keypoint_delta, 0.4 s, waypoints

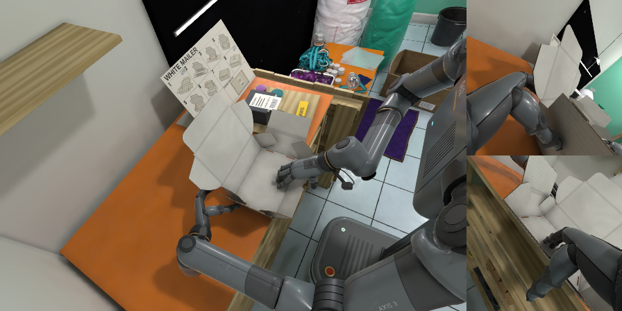R 111 773 399, -16 99 2, -98 -16 10, 96, tips 17 -13 122, 29 106 123, 6 107 124, -18 107 121. L -132 694 348, 72 24 65, 67 1 -75, 96, tips 16 18 119, 30 -110 121, 6 -101 125, -17 -101 121. Camera 1641, -12 81 57, 99 14 0

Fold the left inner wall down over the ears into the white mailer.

R500505501506497498505503499t500500500i500500500m500492502r500500500 L521481515507492473528492489t501490504i500498498m500503500r500499500
